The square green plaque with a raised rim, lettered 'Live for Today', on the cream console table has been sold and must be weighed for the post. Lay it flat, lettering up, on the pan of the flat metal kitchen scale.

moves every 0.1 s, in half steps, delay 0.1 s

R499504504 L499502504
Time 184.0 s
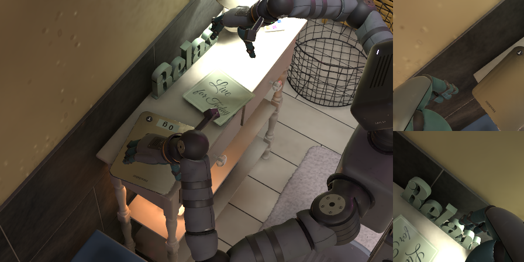C557 R528827533500600500416500555096t515488623i521606624m504606625r487607622l472604602e607806545 L482827442499600500583500445096t515512623i521394624m504394625r487393622l472396602e512816378

L499502504m500502500
Li498500500m500519499r500511501l500502501
Li496500500m500544485r500542494l502524507
Li495500500m502555462r502564467l506554496
Lm502542456r503551448l507561468
Li498500500m502518469l504538454
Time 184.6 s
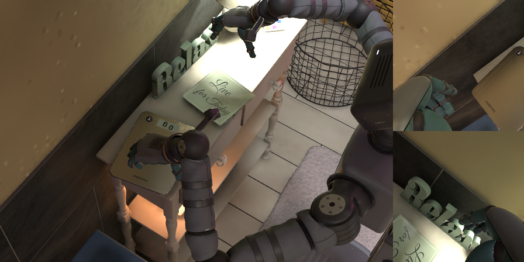C557 R528827533500600501416499555096t515488623i521606624m504606625r487607622l472604602e607806545 L482827442499600500583501445081t515512623i517394624m504438610r488437614l474422609e512816378

Lr501504479l502512463
Lm500501494l500500483
Lm500500495r500500495l501500494
Rm500498500
Ri498500500m500481499r500489501l500498501
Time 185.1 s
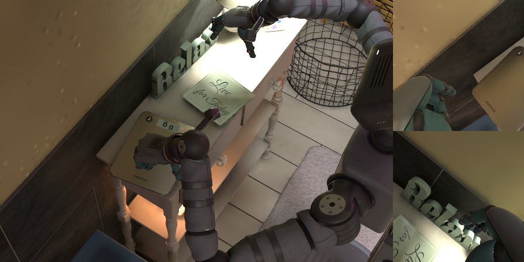C557 R528827533500600501416499555096t515488623i521606624m504606625r487607622l472604602e607806545 L482827442499600500583501445072t515512623i516395624m506457576r490461570l479462560e513816378

Ri496500500m500456485r500458494l502476507
Ri495500500m502445462r502437467l506446496
Rm502458456r503449447l507439468
Ri498500500m502482469r502476456l505461455
Rr501496479l501489465
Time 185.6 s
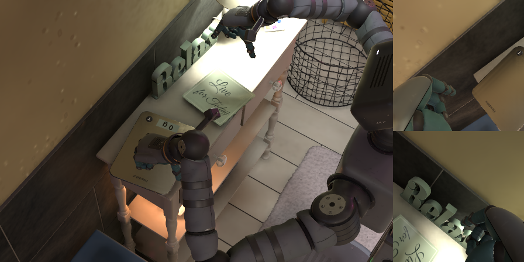C557 R528827533500600501416499555073t515488623i516605624m505548591r489543591l477550598e607806545 L482827442499600500583501445072t515512623i516394624m506456574r490460567l479461559e513816378

Rm500499494l500501483
Ri500499500m500500495r500501495
R501506506499500502500t500506501i500494501l501500497 L500506513501500498500t500494501i500505501
R502512507496502502500t500511501i500491501 L505512525503502497500t500489501i500511501
R507522511491504505500t500508501i500491501 L514522548505504494500t500492501i500508501
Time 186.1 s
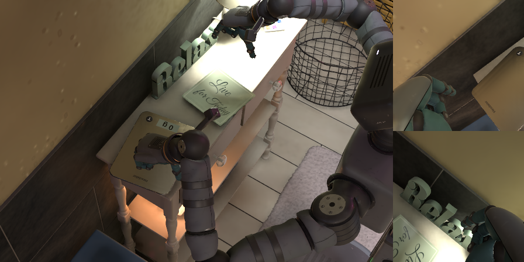C557 R528827533499600500417499555069t515489623i516603624m506544575r490540567l479539560e608807545 L482827443499600500583501445070t515511623i516396624m506456574r490460567l479461559e512816379

R513534513488504508500t500506500i500493500 L522532573511504491500t500494500i500506500
R516542516487506510500t500502500i500497500 L529540590515506489500t500498500
R516544518485506511500t500515501i500486501m500500498r500500499l500500498 L530544595515506489500t500486501i500515501m500500498r500499498l500499499
R514546517485506511500t500503500i500499500m501500500r500499500l500500499 L530548595515506489500t500497500i500502500m501500500r500499500l500499500
R514550514485506511500r500500501 L530550595515506489500m500500501
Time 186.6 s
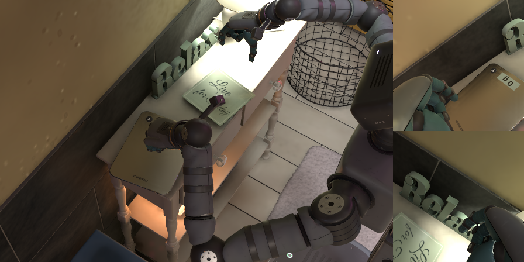C557 R531835536491599490419499559051t515501625i516590625m506544574r490540566l479539560e617812546 L489835462508599510581499441051t515499625i516409625m506456574r490460566l479461559e511823390

R514550514485506511500m500500501r500500501l500500501 L530552592515506489500m500500501l500500501
R516552516485506511500 L530552592516506487500
R514556517484506513500i499501500 L528554591516506487500
R514558517483506511500 L528558591516506487500
R516556516483506511500 L524558583516506487500
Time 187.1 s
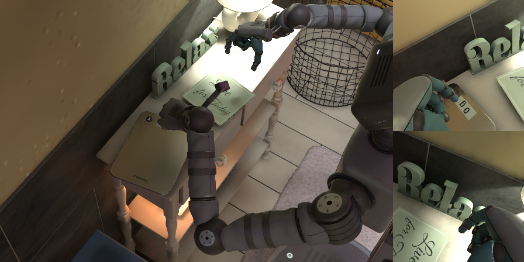C557 R535849539479595477423498564050t515502624i515592625m506544574r490540566l479539560e630817546 L498849488520595522577499436051t515498624i516408625m506456574r490459567l479461560e513833404

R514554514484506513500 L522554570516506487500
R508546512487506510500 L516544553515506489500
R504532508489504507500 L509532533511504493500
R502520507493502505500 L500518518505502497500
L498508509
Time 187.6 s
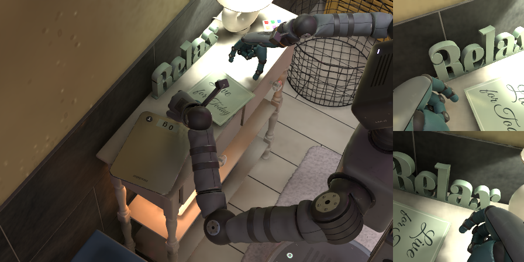C557 R538860541469589466427500568051t515502624i515592625m506544574r490540567l479539560e638820544 L504861504532589533573499432051t515498624i516408625m506456574r490459567l479461560e518841412

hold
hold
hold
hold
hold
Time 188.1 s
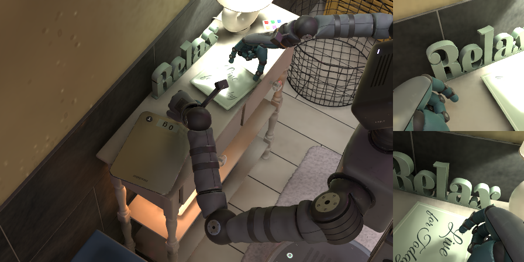C557 R538861541468588466427500568051t515502624i515592625m506544574r490540567l479539560e639820544 L504861505532589534573500431051t515498624i516408625m506456574r490459567l479461560e519841413

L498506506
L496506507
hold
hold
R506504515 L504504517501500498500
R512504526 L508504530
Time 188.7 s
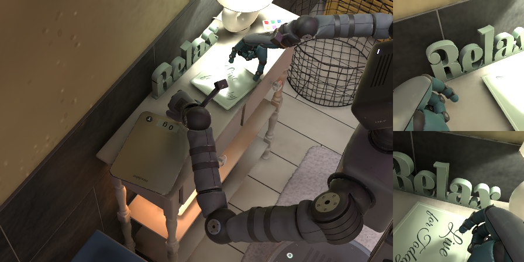C557 R538861541468588466427500568051t515502624i515592625m506544574r490540567l479539560e639820544 L504862506532589534573500431051t515498624i516408625m506456574r490459567l479461560e519841413

R522506542 L516502547
R527506552 L519502555
R522506542 L516502547
R514504527 L508502530502498501500e499496502
R506504515 L503504515
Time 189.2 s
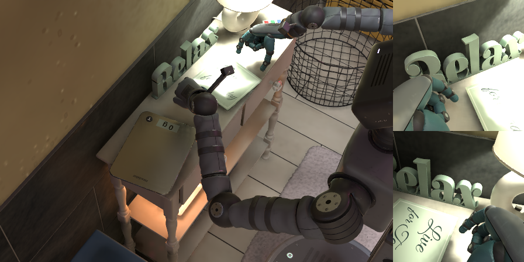C557 R544862551468588465427500568051t515502624i515592625m506544574r490540567l479539560e643818544 L508861517533588534573500431051t515498624i516408625m506456574r490459567l479461560e521840423

L498504506
hold
hold
R497516503500500497500 L501516506
R496530499 L504528508498502499500
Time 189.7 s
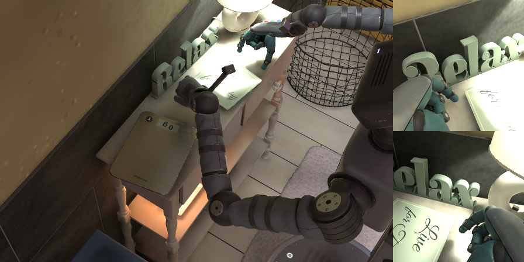C557 R544862552468588466427500568051t515502624i515592625m506544574r490540567l479539560e644817544 L508862518532588535573501432051t515498624i516408625m506456574r490459567l479461560e521840423

R494534498 L504534511
R491530498 L505532512
R491524498 L507526511
R493518496 L508516512
R491510495 L507510514
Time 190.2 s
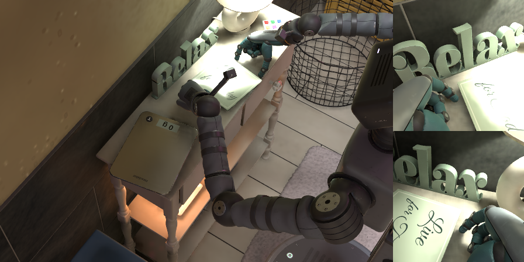C557 R543869550469589466427501568051t515502624i515592625m506544574r490540567l479539560e642820544 L510869519533588534573500431051t515498624i516408625m506456574r490459567l479461560e523842424

R488506493 L507506516
R488504495 L508504515
R491502498 L507502514
R493498499 L504496511
R493490499i501500500 L504490508
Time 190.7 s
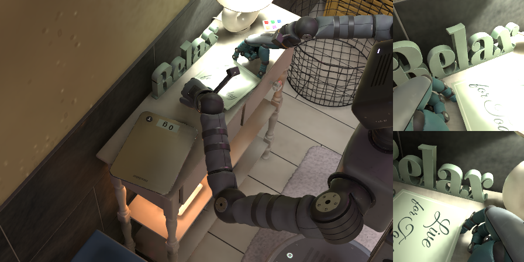C557 R541869548469589466427501569051t513502624i514592625m506544574r490540567l479539560e640821544 L512869522533588534573499431051t513498624i515408625m506456574r490459567l479461560e524842426

R494476501 L502476507
R496464499i502500500 L502464507i501500501
R497464500t504500501 L502462507t504501501
R496468502i503500501 L504468508
R494478501 L504476508i501501500
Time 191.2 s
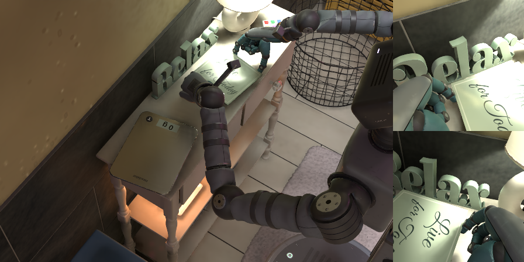C557 R541861548469589466427501569051t513501624i514592625m506544574r490540567l479539560e640819544 L512861522532588534573500432051t513498624i514408626m506456574r490459567l479461560e523840427

R496486499t504501500 L504484508t503499500i501500500m500500499r500500499
R496492499t503499500i501499500 Ll500500499
Rt502499500m500500499r500500499l500500499 Lr500500498
Rr500500498 Lt503499500m500500499
Ri501499500
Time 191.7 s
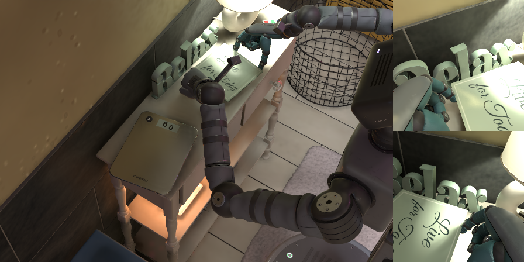C557 R541858548469589466427501569052t513501625i514591625m506544574r490540566l478539559e640818544 L512858522532588534573499432051t512498624i514408626m506456573r490459565l479461559e522838428

R494502498t502501500m500500499 L503500505
R488502493 L498500499501498498500
R480502483 L489500488
R467500467499494502500 L478500471500496500500
R453498453499490502500 L468498455500494500500
R442498441500490500500 L458498441500492500500
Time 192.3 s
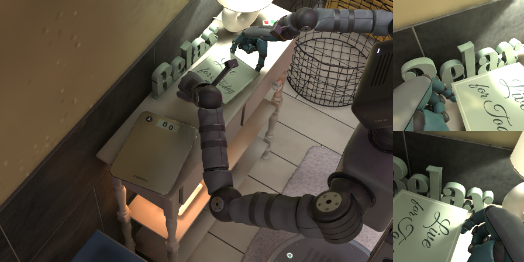C557 R537858544469589465426501568051t513501624i514591625m506544573r490540565l478539559e637820545 L509858517532588535574500433051t512497624i514407626m506456573r490459565l479461559e521839424

R435500435500490500500t502501500l501500499 L453498432501492498500e480502415
R433500431499488502500 L451500428501492498500
R431500429499488502500 L449500426500490500500
R433500431500490500500 L450498429500490500500
R433500431500490500500 L450500429500492500500
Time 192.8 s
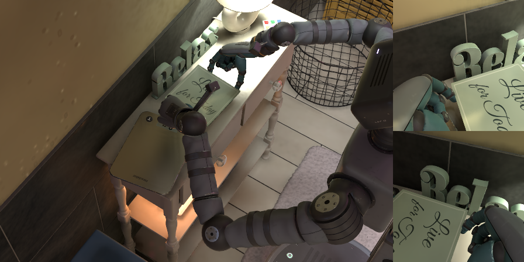C557 R521858526473589463420501561051t513502624i514591625m506544573r490540565l479539558e620826544 L496858498528588538580500440051t512497624i514407626m506456573r490459565l479461559e517840406

R431502429499488502500 L451500428500492500500
R431502429499486502500 L449502426500490500500
R431502429499486502500 L451502428500488500500
R431504429499486502500l500500501 L452502429500488500500
R431506432499484502500 L454504427500486500500
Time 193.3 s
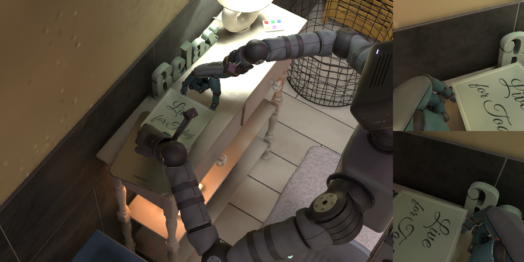C557 R504858507477589460415501552051t513502624i514591625m506544573r490540565l479539558e600828537 L481858476524588540586500449051t512497624i514407626m506456573r490459565l479461559e517838390

R433508434500482500500 L457506430500484500500
R438512443500480500500 L465512439500482500500
R446516455499480502500 L476516451500482500500
R468520470 L486518473
R486520486 L495518493500496500500
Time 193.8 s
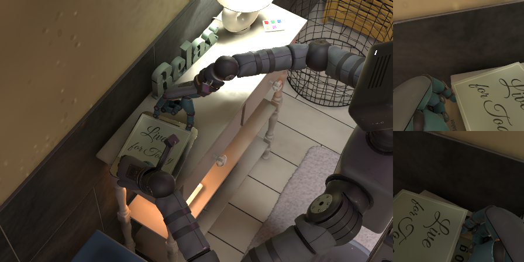C557 R487861492484589457407501538051t513502624i514591625m506544573r490540565l479539559e583828527 L470860457518588544593500463051t513497624i514407626m506456573r490459565l479461559e521836376

R495520496499498502500 L500518503
R498516496 L502516507
R498512496 L502512507
R497510497 L502510507
R497508497
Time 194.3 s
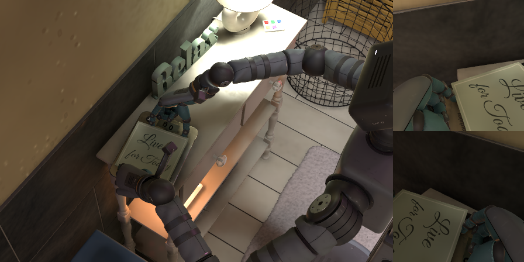C557 R486864490484589457407501537051t513502624i514591625m506544573r490540565l479539559e582829525 L469864455517588544594500465051t512497624i514407626m506456573r490459565l479461559e522837375

hold
hold
R499506504t502500500i501501500 L497506500t502501500i501500500
R502506510t502494500i501506500m500500501r500500501 L495506493t502506500i501494500
R504504514t502488499i501512499l500500501 L495502491t501512499i500489499m500500501r500500501l500500501
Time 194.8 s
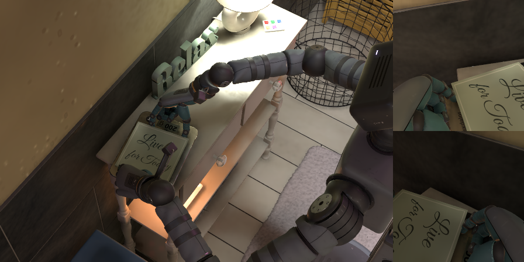C557 R486865490484588456407501536051t513502624i514591625m506544573r490540565l479539559e582829525 L469864455517588544593500464051t514498624i515408626m506456573r490459565l479461559e522837375

R504500517t501487499i500513499r500500501 L495498491t500513499i500488498
R503490518m500500501 L495488491
R504478517 L496478492t500504499m500500501
R510464513 L501464490e503468466
R516452508 L507452482
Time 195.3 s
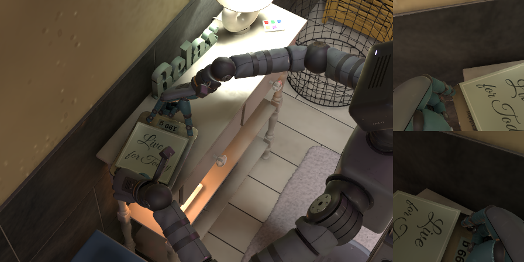C557 R487862493484588456407501536071t515488623i515605624m506544574r490540566l478539560e583828527 L468862451517588544593500464071t515512623i515394624m506456574r490459566l478461559e522835372

R528440500 L519440474
R539436491 L530434468
R547440484 L539440465
R549452481 L543452468
R543468483 L536466475
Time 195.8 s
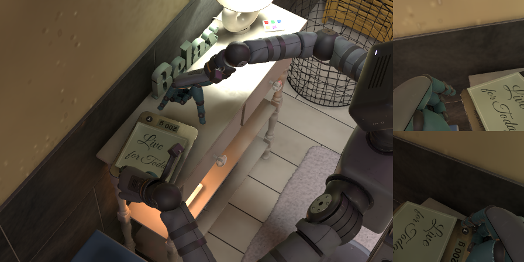C557 R496846491483588456407500536071t515488623i515604624m506544574r490540566l478539560e588822533 L474845442516588544594500465072t515512623i515394624m506456574r490459566l478461559e524825362

R530482489 L524480486
R512492495 L510492498
hold
hold
R497504503
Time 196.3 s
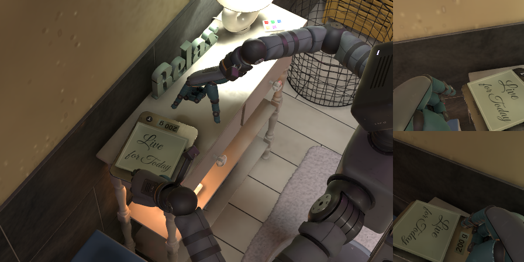C557 R504840488483588456407501536071t515488623i515604624m506544574r490540566l478539560e591820535 L481839437517588544593500465072t515513623i515394624m506456574r490459566l478461559e528818356

hold
hold
R501504506
R499506507
R499506507
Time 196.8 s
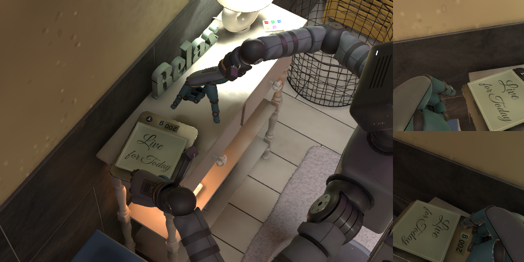C557 R503840488484588456407501536071t515488623i515604624m506544574r490540566l478539560e591820536 L481840437517588544593500464072t515512623i515394624m506456574r490459566l478461559e528818356

hold
hold
hold
hold
hold
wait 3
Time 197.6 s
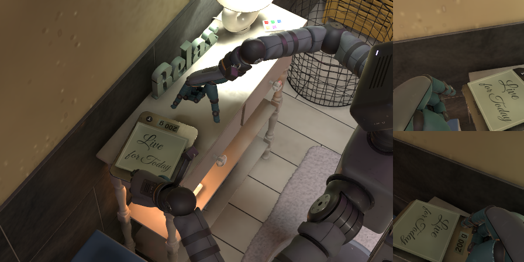C557 R503840489484588456407501536071t515488623i515604624m506544574r490540566l478539560e591820536 L481840437517588544593500464072t515512623i515394624m506456574r490459566l478461559e528818356

hold
hold
hold
hold
hold
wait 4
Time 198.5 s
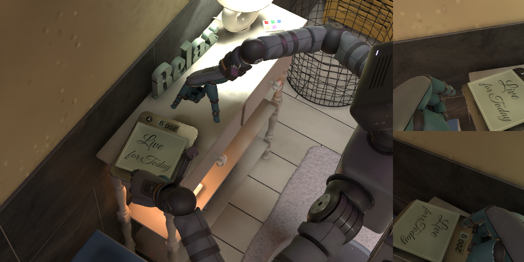C557 R503840489484588456407501536071t515488623i515604624m506544574r490540566l478539560e591820536 L481840437517588544593500464072t515512623i515394624m506456574r490459566l478461559e528818356

done
